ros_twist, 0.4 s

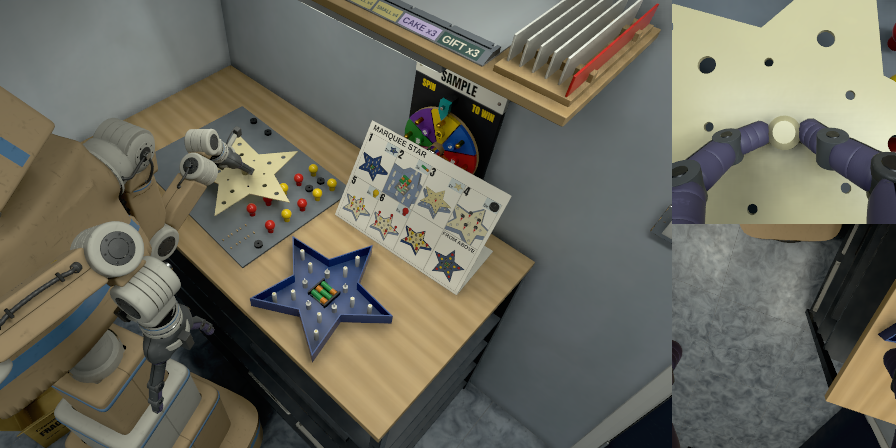R 347 -21 343, 0 0 -100, 0 100 0, 126, tips 0 -74 146, 0 74 147. L 39 632 94, 7 54 -84, 99 -14 -1, 15, tips 0 16 145, 0 -16 146. Base. Camera 718 -253 1158, -25 58 -77, 91 41 1

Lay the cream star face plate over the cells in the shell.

right_twist: {linear: {x: -0.001, y: 0.001, z: 0.000}, angular: {x: 0.00, y: 0.00, z: 0.00}}
right_gripper: {position: 0.126}
right_thumb: {thumb_x: 0.000, thumb_y: 0.000, thumb_z: 0.000}
right_index: {index_x: 0.000, index_y: 0.000, index_z: 0.000}
left_twist: {linear: {x: 0.231, y: -0.114, z: 0.000}, angular: {x: -0.01, y: 0.01, z: -0.65}}
left_gripper: {position: 0.000}
left_thumb: {thumb_x: 0.000, thumb_y: -0.005, thumb_z: -0.005}
left_index: {index_x: 0.000, index_y: 0.008, index_z: -0.005}
cmd_vel: {linear: {x: 0.000, y: 0.000}, angular: {z: 0.000}}
